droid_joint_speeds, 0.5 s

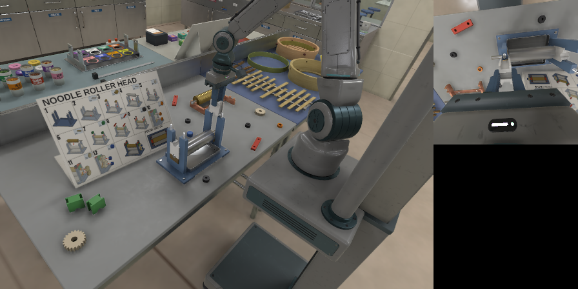R joints 33 22 41 124 -21 41 23, 455 15 225, 0 0 -100, 3 100 0, 25. Torso joints 596. Base. Camera -50 713 717, 44 -64 -63, -76 -64 12

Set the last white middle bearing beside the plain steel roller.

[-0.02, 0.09, -0.01, 0.02, -0.13, -0.07, 0.08, 0.83, 0.000, 0.000, 0.000, 0.000]
